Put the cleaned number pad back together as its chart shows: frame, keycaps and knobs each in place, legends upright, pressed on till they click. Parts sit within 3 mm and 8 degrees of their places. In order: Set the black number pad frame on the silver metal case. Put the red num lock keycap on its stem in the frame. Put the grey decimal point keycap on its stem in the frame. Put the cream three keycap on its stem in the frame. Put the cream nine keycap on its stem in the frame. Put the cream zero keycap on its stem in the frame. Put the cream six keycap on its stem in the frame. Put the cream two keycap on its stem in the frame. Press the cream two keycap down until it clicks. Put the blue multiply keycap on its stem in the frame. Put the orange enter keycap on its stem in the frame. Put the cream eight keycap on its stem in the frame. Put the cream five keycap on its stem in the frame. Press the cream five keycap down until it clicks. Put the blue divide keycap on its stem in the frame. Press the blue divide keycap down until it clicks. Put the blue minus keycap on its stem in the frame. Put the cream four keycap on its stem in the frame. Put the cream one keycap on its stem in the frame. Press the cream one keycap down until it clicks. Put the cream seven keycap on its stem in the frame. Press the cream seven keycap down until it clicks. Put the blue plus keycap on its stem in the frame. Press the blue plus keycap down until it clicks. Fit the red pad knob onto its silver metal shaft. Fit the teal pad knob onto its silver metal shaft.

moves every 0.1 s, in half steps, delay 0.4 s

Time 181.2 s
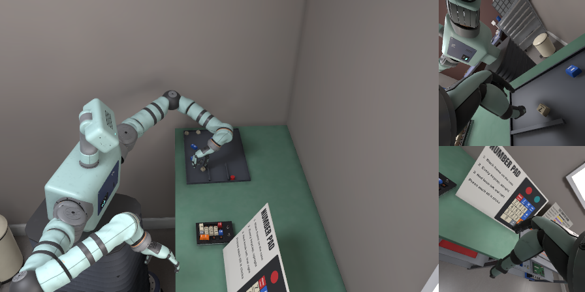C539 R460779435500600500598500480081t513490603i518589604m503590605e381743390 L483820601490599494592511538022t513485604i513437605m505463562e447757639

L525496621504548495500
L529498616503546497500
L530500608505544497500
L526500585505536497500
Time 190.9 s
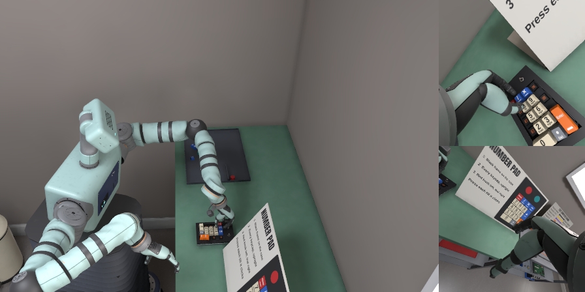C539 R460779434500600500598500480081t513490603i518589604m503590605e381743390 L508823512470595497405469491011t513477605i513444606m506463562e479755582

hold
hold
L494498498
L489498495
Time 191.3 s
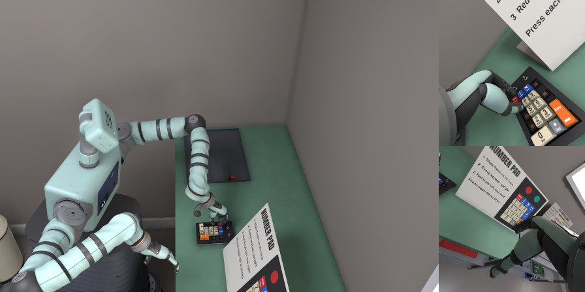C539 R460779434500600500598500480081t513490603i518589604m503590605e381743390 L505821514492600499401492490011t513477605i513444606m506464562e478750583

L489500495
L493504496
L496508499e503516497
L497512501
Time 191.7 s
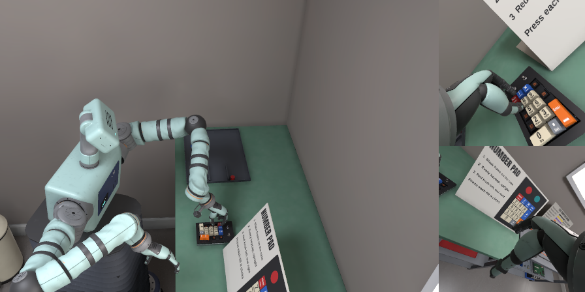C539 R460779434500600500598500480081t513490603i518589604m503590605e381743390 L504821513492600499401491490011t513477605i513444606m506464562e478750582

L497516503
L497520503
Li500499500
L497518503
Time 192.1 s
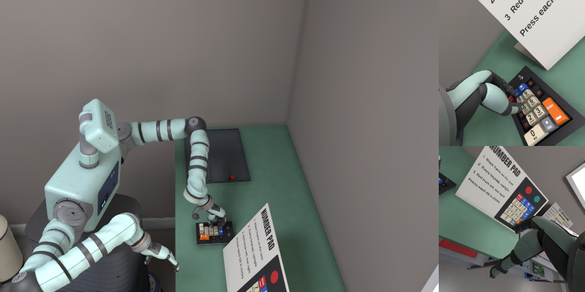C539 R460779434500600500598500480081t513490603i518589604m503590605e381743390 L503822512492600499401492490011t513477605i513444605m506464562e478751581

Li500498501
hold
L495514503t500504500i500493502
L495506503t500507500i500488501
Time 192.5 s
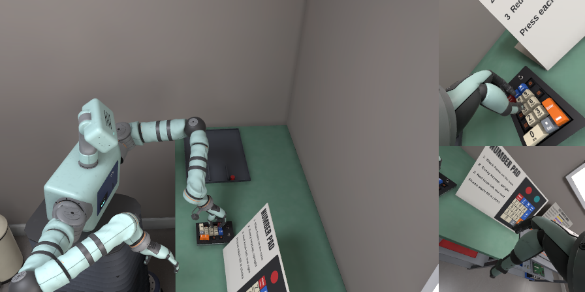C539 R460779434500600500598500480081t513490603i518589604m503590605e381744390 L503823512493600499401493490010t513477605i513445605m506464562e478752581

L495496503i500486501
L497484503i500486501
L500474506i500489501
L498480520i500501500
L495492542498498499500i500505500
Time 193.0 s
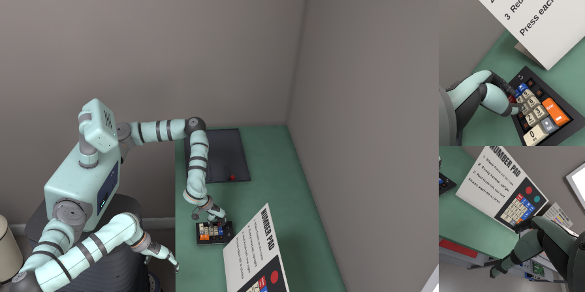C539 R460779434500600500598500480081t513490603i518589604m503590605e381744390 L503823512493600499401493490014t513480605i513444605m506463562e478752581

L497498572497498497500i500506500
L497500597497498497500
L493500611497496497500
L490498614497496497500
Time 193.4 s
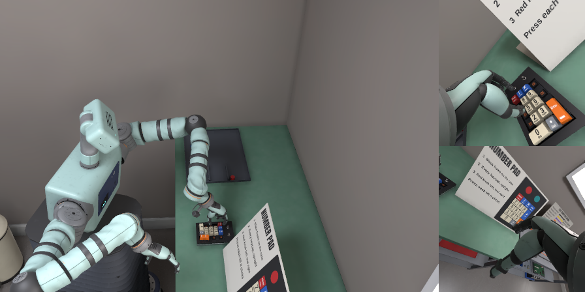C539 R460779434500600500598500480081t513490603i518589604m503590605e381744390 L503820514492600499401492490024t513484605i513431606m506463562e478749583

L486498615497496497500
L482496614497494495500
L478498611497494495500
L475498609497494497500
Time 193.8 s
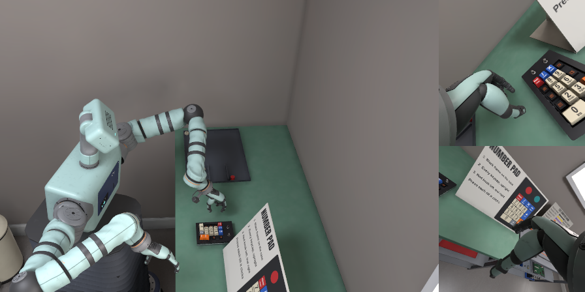C539 R460779434500600500598500480081t513490603i518589604m503590605e381744390 L503820533495600496401494488022t513485605i513437606m506463562e473748602

L472498611497492497500
L468498610495492494500
L464498608497492495500
L461498605497490497500
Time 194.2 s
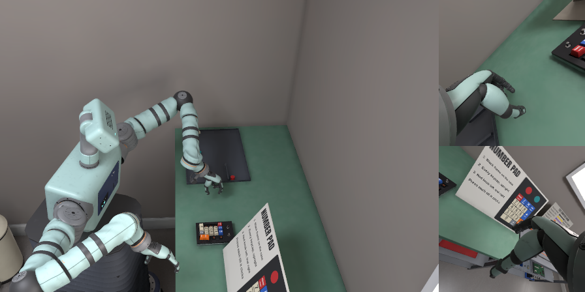C539 R460779435500600500598500480081t513490603i518589604m503590605e381743390 L499820558499600493401498485022t513485605i513437606m506463562e460747625

L457498604497490497500
L456498603497490495500
L452498602497490495500
L448498599497488497500e379488505
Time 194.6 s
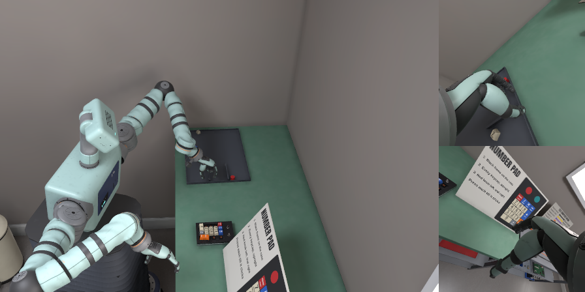C539 R460779435500600500598500480081t513490603i518589604m503590605e381744390 L492820582503599489402501479022t513485605i513437606m506463562e436746643

L449500591497488497500
L455502578497490495500
L466502556499494497500
L479500535500496500500
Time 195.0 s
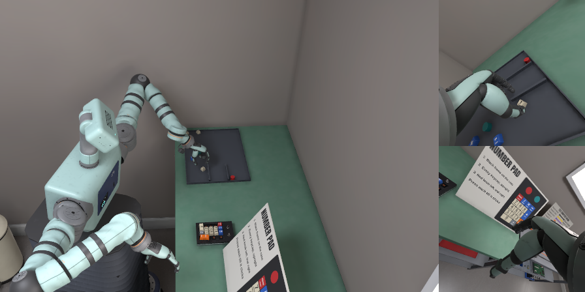C539 R460779435500600500598500480081t513490603i518589604m503590605e381744390 L483820606507599487404503472022t513485605i513437606m506463562e408743650

L488500517
hold
hold
hold
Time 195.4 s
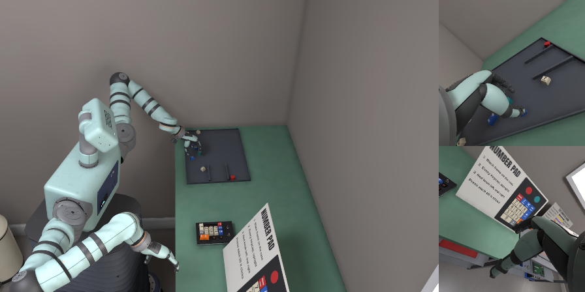C539 R460779435500600500598500480081t513490603i518589604m503590605e381744390 L473820623511598485406505465022t513485605i513437606m506463562e388741647

hold
hold
L499496497
hold
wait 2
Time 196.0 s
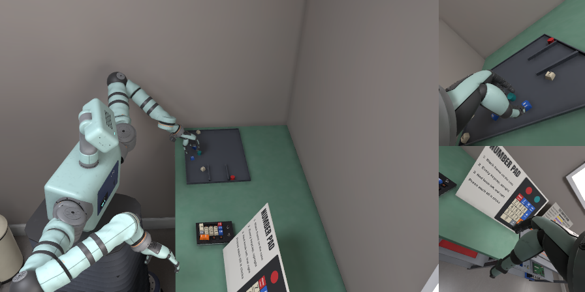C539 R460779435500600500598500480081t513490603i518589604m503590605e381744390 L472821625511598485407505464022t513485605i513437606m506463562e386740647

L499520497501498498500t500495500i500506500
L498542499
L499538502i500507500e509538513
L499526502t500495500i500507500e493548510
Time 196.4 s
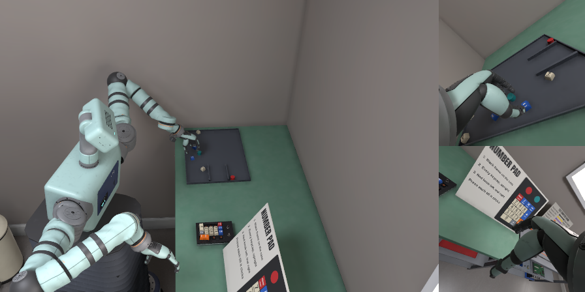C539 R460779435500600500598500480081t513490603i518589604m503590605e381744390 L472821625511598486407505464022t513485605i513437606m506463562e387740647

L496514499t500495500i500507500e494534506
L496504499i500507500e497516503
L498500499t500495500i501507500
Lt500495500i501507500
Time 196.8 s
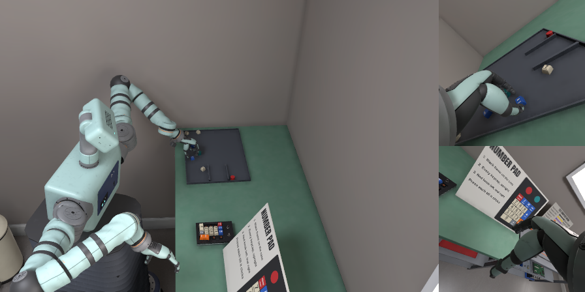C539 R460779435500600500598500480081t513490603i518589604m503590605e381744390 L472828625512598486407506463014t513480605i513443606m506463562e389746649

Lt500498499i501505498
L498498499t500494498i501509497m500500499
Lt501491497i502510496m500500497
hold
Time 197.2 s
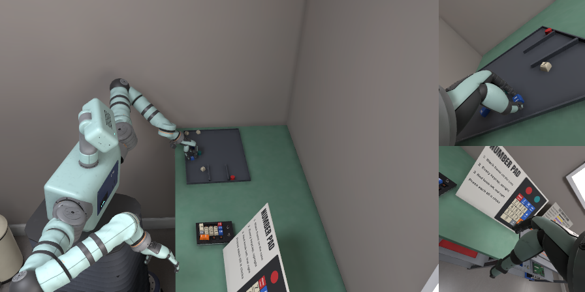C539 R460779435500600500598500480081t513490603i518589604m503590605e381744390 L472830624512598486407506463007t513476605i513450607m506463562e388750650

Lt501490498i501510497m500500497
Li501510497m500500497
L498496499
L498490499
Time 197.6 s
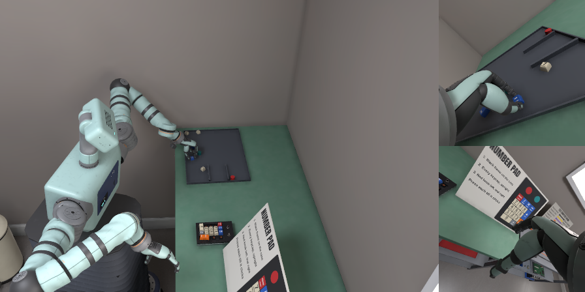C539 R460779435500600500598500480081t513490603i518589604m503590605e381744390 L472830624512598486407506463006t513476605i514452606m506463560e388750650

L498482499m500500497
L497476501
L501474498
L513480485500502500500m500500498
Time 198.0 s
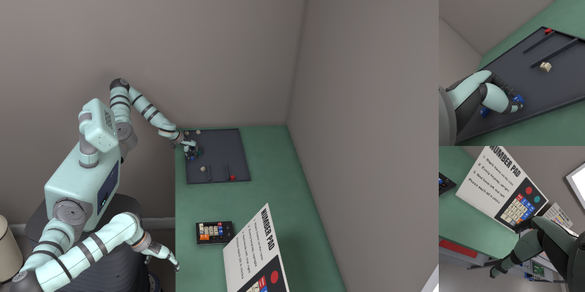C539 R460779435500600500598500480081t513490603i518589604m503590605e381744390 L472830624512598486407506463006t513476605i513452606m506463557e388750650

L528488469500504500500
L548494446500506500500
L564496428500508500500
L570496417501510498500
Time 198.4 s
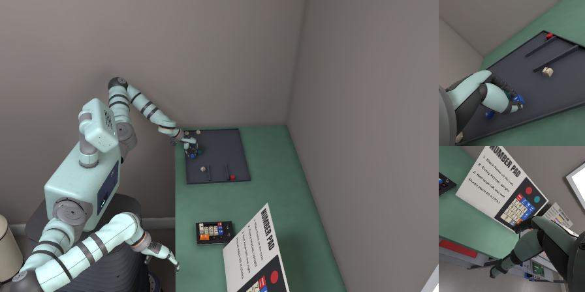C539 R460779435500600500598500480081t513490603i518589604m503590605e381744390 L473825624512598486407506463006t513476605i513452606m506463555e386748649

L568494408501512498500m500499499
L563494404498512499500
L555496402498510499500
L550496400501508498500
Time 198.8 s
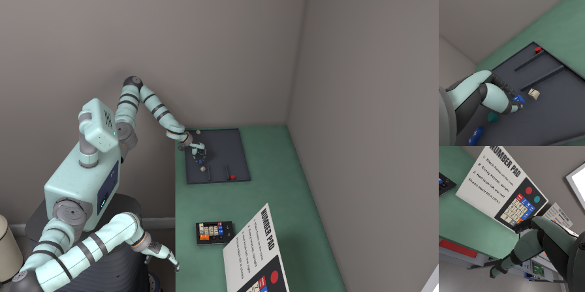C539 R460779435500600500598500480081t513490603i518589604m503590605e381744390 L485825611511598485405506469006t513476605i513452606m506463553e403748651

L545496401501508498500
L541496400498508499500
L536494398498508499500
L528492396501506498500e580494422
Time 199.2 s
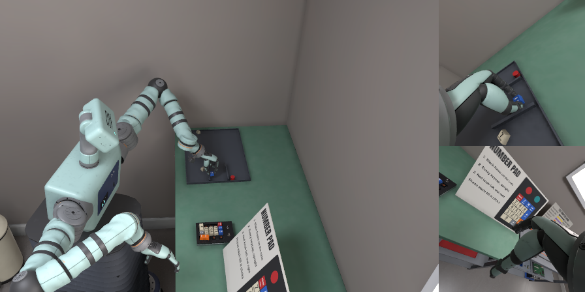C539 R460779435500600500598500480081t513490603i518589604m503590605e381744390 L499825589509598484403506476006t513476605i513452606m506462552e432745645

L522492394501506498500e575494414
Re505506497 L518486393498506499500e563488411
L513480391498506499500
L506484391t502490497
